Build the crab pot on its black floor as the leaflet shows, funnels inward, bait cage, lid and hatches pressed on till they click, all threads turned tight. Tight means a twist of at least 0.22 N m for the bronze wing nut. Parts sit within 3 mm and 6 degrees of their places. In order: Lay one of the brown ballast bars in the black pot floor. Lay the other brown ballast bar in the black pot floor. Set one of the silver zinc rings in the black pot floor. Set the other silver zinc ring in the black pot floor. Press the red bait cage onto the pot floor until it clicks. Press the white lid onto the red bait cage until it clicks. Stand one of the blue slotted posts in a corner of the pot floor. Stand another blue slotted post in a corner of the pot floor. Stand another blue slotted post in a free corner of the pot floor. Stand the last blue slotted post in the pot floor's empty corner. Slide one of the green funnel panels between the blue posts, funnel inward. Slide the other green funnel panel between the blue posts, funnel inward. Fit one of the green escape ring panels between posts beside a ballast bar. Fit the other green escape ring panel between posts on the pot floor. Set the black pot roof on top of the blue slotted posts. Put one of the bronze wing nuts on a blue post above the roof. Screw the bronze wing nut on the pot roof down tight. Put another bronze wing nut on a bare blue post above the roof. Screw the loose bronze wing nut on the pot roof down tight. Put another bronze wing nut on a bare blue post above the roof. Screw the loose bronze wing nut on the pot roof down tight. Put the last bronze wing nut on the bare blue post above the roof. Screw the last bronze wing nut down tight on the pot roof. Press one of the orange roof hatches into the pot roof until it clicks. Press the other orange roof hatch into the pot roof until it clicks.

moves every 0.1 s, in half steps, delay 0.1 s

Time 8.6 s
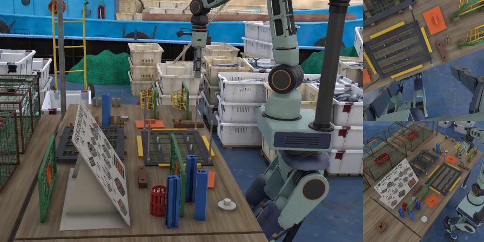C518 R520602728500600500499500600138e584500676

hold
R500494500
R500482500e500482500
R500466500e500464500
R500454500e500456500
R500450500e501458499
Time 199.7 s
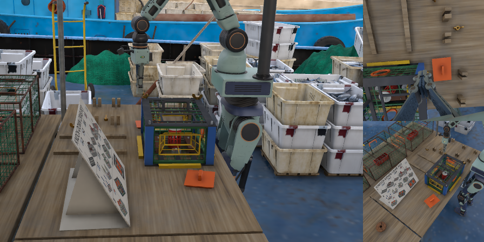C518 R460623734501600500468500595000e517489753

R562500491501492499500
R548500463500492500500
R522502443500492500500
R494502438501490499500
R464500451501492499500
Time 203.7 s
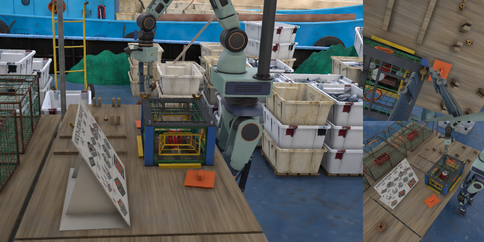C518 R465620730500600500435500576036e520487755

R500520500500516500500
R500522500500510500500
R500520500500504500464
R500512500
hold
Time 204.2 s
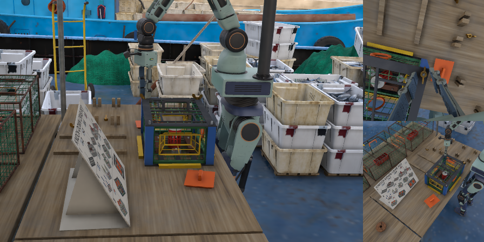C518 R465625730501600501442500582036e518488753

hold
R500500500
hold
R500500500500506500500
R500500500500536500500
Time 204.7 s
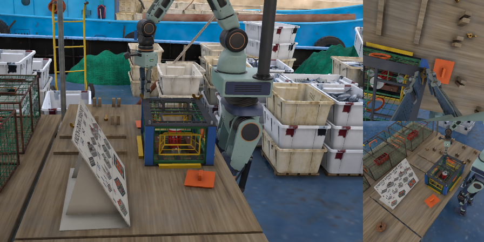C518 R465626730500600501442500582017e517489753

R500500500500568500500
R500500500500584500500
R500500500500584500500
R500500500500576500500
R500500500500568500500
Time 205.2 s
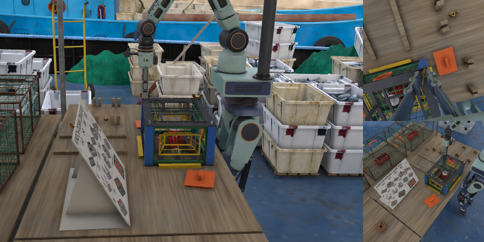C518 R465626731501600500496500600017e519488750

R500500500500564500500
R500500500500562500500
R500500497500564500500
R500500497500560500500
R499500499500538500500
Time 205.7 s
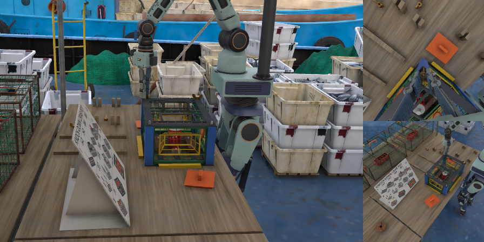C518 R465626731501600500553499585017e520489746

hold
hold
R499500499499502501514
hold
hold
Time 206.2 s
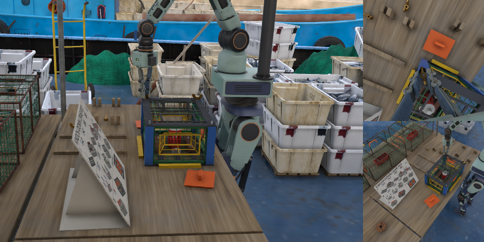C518 R465626731501600500567500575019e520489745

hold
R501496501
R500480500
R497462503500496500500
R482456513500476500500
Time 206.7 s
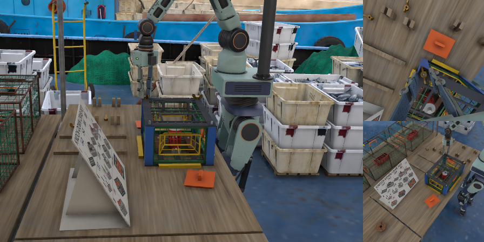C518 R465624730500600500567500574032e522488745

R463464526501452499500
R445486536501434499500
R438508546500426500500
R434526550500422500500
R433538554500420500500
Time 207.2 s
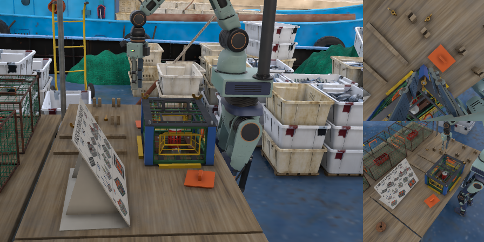C518 R455618738501600500527500596032e518489751

R433548557500420500500
R434554559500422503500
R431560559500422503500
R430564560499422501500
R430566563499422501500
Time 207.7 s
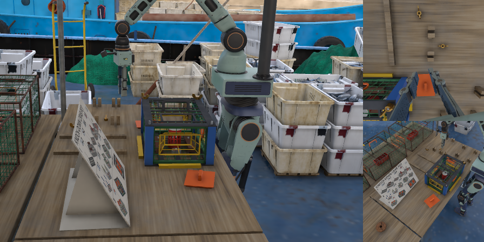C518 R437631753501600501455500589032e499501761

R431564561500422503500
R438558554500428503500
R448552547500436503500
R462538533500452503500
R478522520501468501500
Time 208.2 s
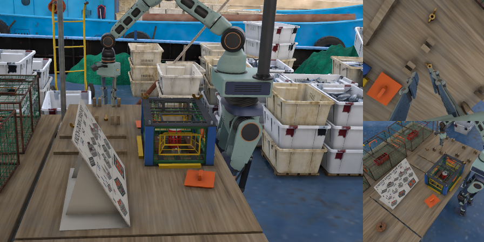C518 R420648769501600500409501541032e485520776

R490510507501484501500
R497504503
hold
hold
R499518499
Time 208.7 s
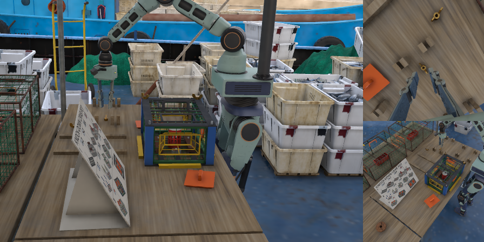C518 R416651772501600500404501527032e483524778

R499540499
R500556500
R500558500
R501548499
R501534499499500501468
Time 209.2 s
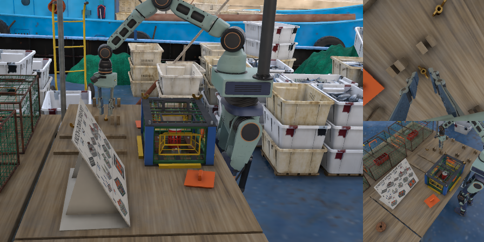C518 R416661772501600501404501527032e479530778

R500518500
R500508500
hold
hold
R501480499
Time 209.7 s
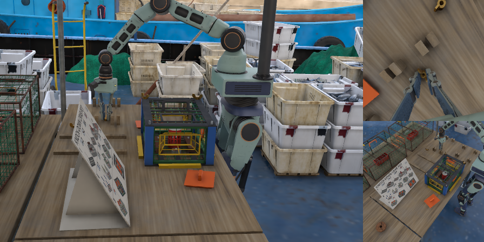C518 R416666772500600500404500527017e478534778

R503456494
R510428482
R521414464
R533410440501500499500
R543416425
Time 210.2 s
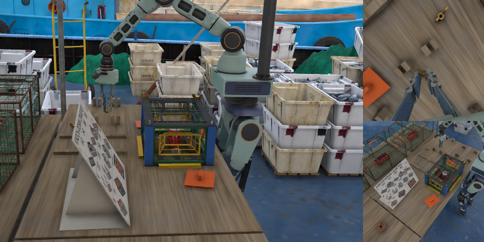C518 R419653768500600500404500527017e483523777

R550426415
R556432412
R559440409499502499500
R560444408
R563448408
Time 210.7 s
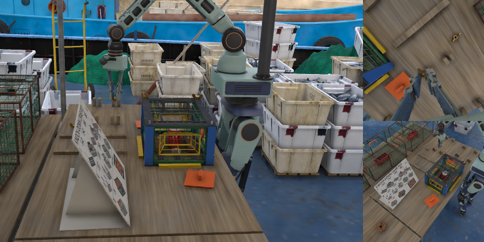C518 R432633745499600500404499527017e495504765

R566452408
R570454406
R571456407
R573460409501502499500
R574464407
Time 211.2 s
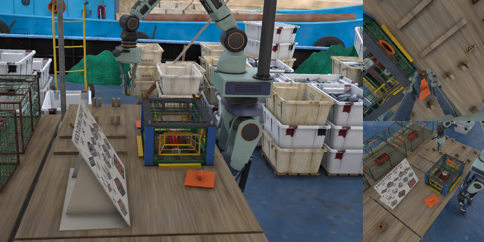C518 R452618717499600501404499528017e511492752

R576468409
R581470412
R583474413
R586478413499500499500
R590486417
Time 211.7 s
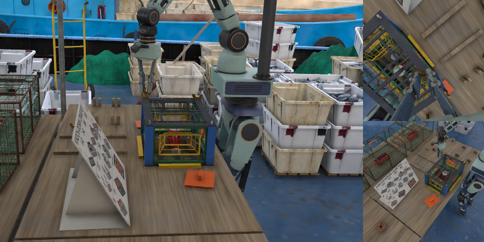C518 R473610693500600501404499529017e522488744

R591490421
R596496423
R597502424
R598512428
R600518433
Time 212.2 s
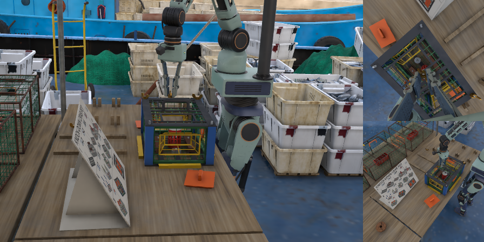C518 R499609671500600501404499529017e529488735

R601524437499498499500
R601528440
R594532444
R582530451499498499500
R561522464
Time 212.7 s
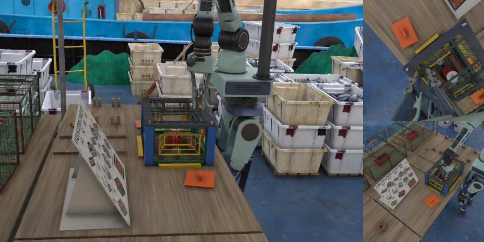C518 R523616656500600501404499528017e532491724

R539514477
R518508490
hold
R499500499
hold
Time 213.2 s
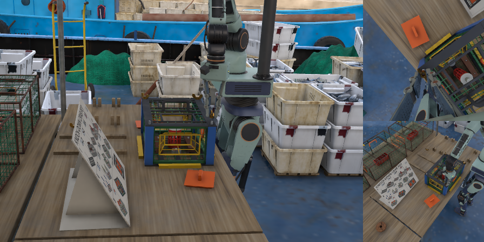C518 R533619650500600501404500527017e534494718

R500500500
R500508500
R500516500
R499520499
R499518501
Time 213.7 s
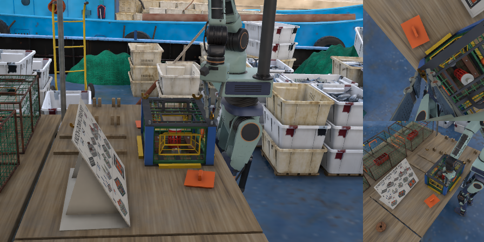C518 R533622650500600501404500527017e534495717

R499516501
R500516500
R500518500
hold
hold
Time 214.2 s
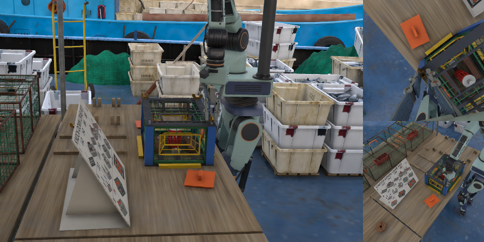C518 R533623650500600500404500527017e533495716

hold
R500504503
R500494503
R500492503499500501500
R501494501496500501500
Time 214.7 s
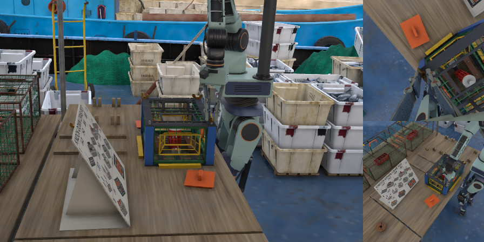C518 R532623650500600500404500527017e533495717

R501498501496500501500
hold
R500500500499500501500
hold
R500500500497500500500
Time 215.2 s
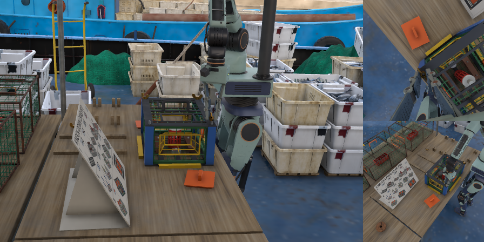C518 R533622651499600498404500527017e535494718

R499500501497500500500
hold
R500500500499500501500
hold
R500500500497500500500
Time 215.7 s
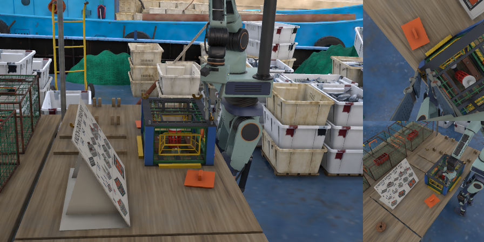C518 R533622651499600496404500527017e535493719

R500500500497500500500
hold
R500504500499500501500
R500510500
R501514501
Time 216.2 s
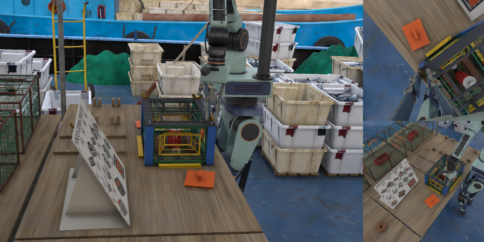C518 R533622651498600494404500527017e535493719

R500514500
R500516500
hold
hold
R501504501
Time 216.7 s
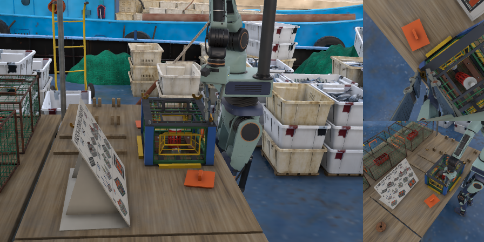C518 R533623651498600493404500527017e535493719

R501496501
R500492500499500501500
R501494499496500501500
R501498499494500500500
R499500499496500501500
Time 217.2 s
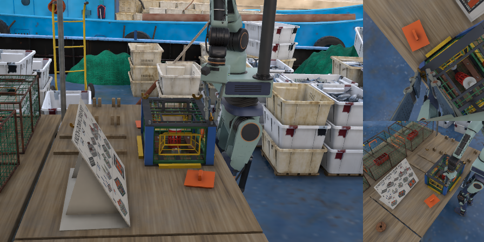C518 R533622651497600492404499527017e536492720

hold
R500500500497500500500
hold
hold
R500500500499500501500
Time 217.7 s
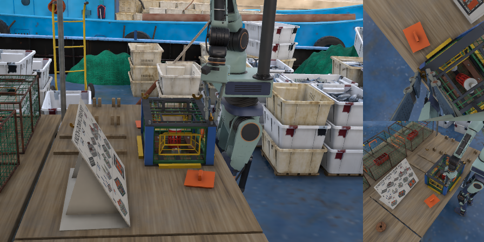C518 R533622651497599489404500527017e536491721

hold
R500500500497500500500
hold
R500504500
R501508499
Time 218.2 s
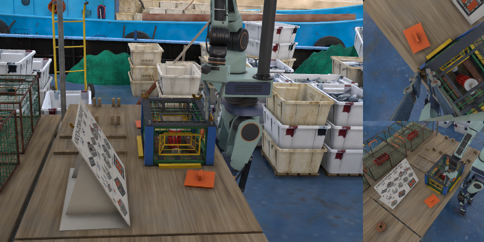C518 R533622651497599488404500527017e537491722

R500514500
R500514500
R500516500
R500516500500500500500
hold
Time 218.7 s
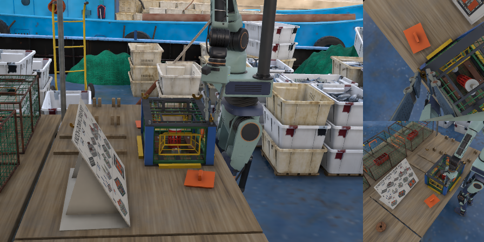C518 R533623650496599487404500527017e537491721

hold
R499504501
R499496501
R501492504
R503494506499500501500
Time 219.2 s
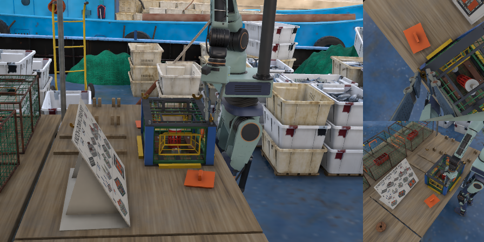C518 R533623651496599487404500527017e537491722

R500502506
R500508503
R501514501
R500516500
hold
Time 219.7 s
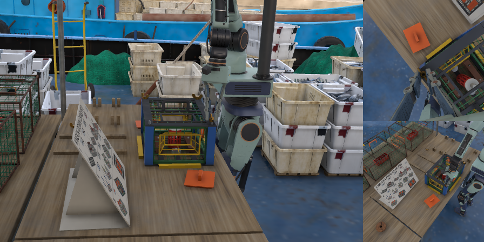C518 R533624652496599487404500527017e537491722

hold
R497502500500500500500
hold
hold
R497502500500500500512
hold
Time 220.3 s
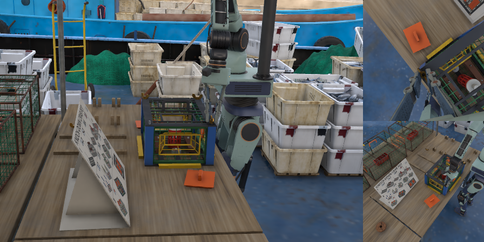C518 R533625651496599486404500527016e537491721

hold
hold
R501498501
R500486500
R500474500
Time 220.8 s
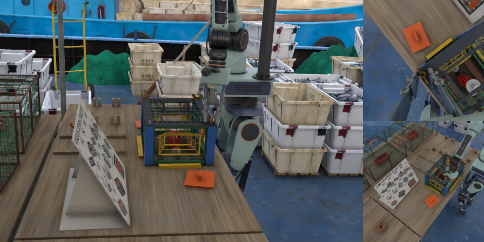C518 R533625652496599486404500527029e537491721

R503476497506500500500
R507486496511500497500
R510492496516500496500
R507492499516500496500
R504496499
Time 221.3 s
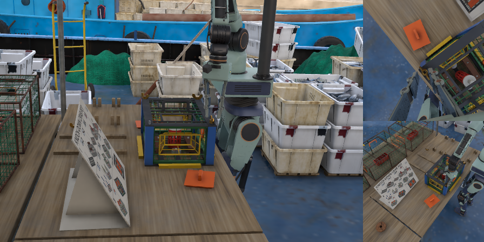C518 R534620651498600495404500527029e537491721

R503500500504500499500
hold
R500500500
R500500500
R501498499503500500500
R506496500506500497471
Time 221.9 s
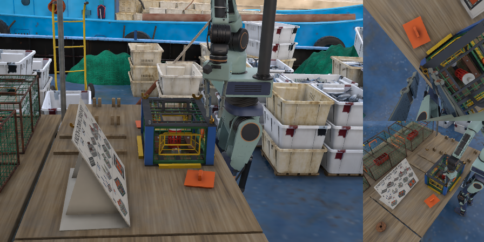C518 R535620651499600498404500527029e536492719

R517500500e494504494
R525504503e501502496
R524510504
R516514501
R504514490500498500500
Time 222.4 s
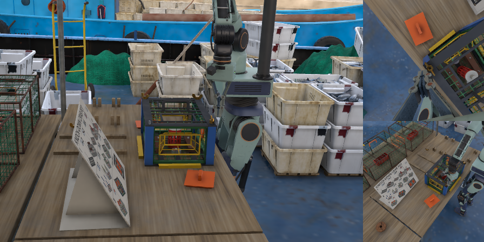C518 R540620651500600500404500527000e536493718

R497510480500494500500
R488506469500492500500
R477502466500490500500
R457500472500486500500
R443500489500484500500
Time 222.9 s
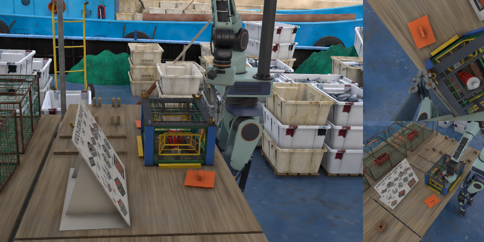C518 R537622645500600501402500521000e534497713

R441500515499484501500
R452500540499482501500
R484500557500482500500
R512500562500484500500
R539500546501484501500
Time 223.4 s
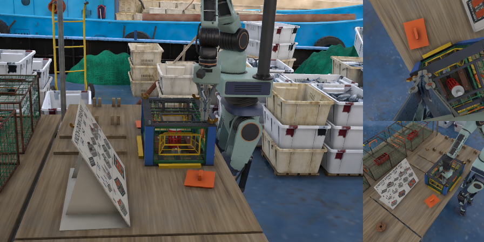C518 R526622651500600500400500506000e528496718

R557500522501482501500
R561502490503482500500
R552502464501484499500
R525500443501484499500
R498500436499482499500
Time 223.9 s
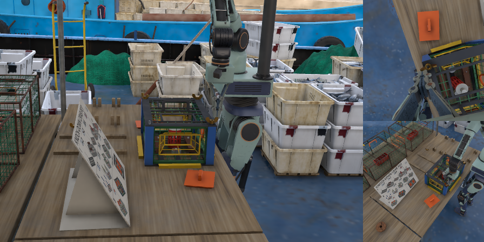C518 R538623654499600501400500490000e533494718

R466500449499482499500
R446500472499484499500
R438500501497484500500
R445502530499484501500
R471500553499484501500
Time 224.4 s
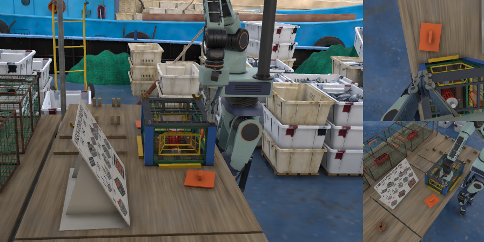C518 R528623645500600501404500473000e525499716

R498500562500484500500
R527500552501482501500
R550500532501482501500
R561500504503484500500
R558500475501484499500
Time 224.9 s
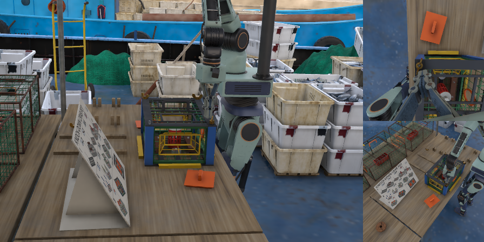C518 R533623657499600500409500458000e529494721

R534502452500484500500
R514502438499482499500
R478500442499482499500
R453500459499484499500
R441500489499484499500
